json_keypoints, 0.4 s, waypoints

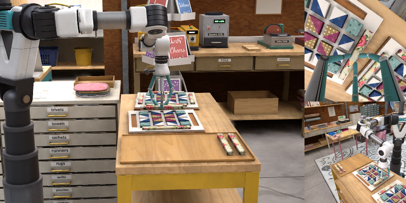R 604 -273 43, 0 0 -100, 74 67 0, 28, tips 0 -22 199, 17 10 199, -17 10 199. Base. Camera -1029 -1544 605, 75 61 -25, 63 -78 -1
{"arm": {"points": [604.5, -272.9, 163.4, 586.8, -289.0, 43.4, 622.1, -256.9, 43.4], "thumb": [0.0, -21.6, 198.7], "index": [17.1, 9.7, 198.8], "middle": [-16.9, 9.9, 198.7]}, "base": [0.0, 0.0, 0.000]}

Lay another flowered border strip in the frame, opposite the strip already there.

{"arm": {"points": [603.4, -272.6, 157.2, 591.4, -283.6, 37.2, 615.4, -261.8, 37.2], "thumb": [0.0, -17.3, 197.6], "index": [15.9, 6.4, 198.0], "middle": [-15.6, 6.6, 197.9]}, "base": [0.0, 0.1, 0.000]}
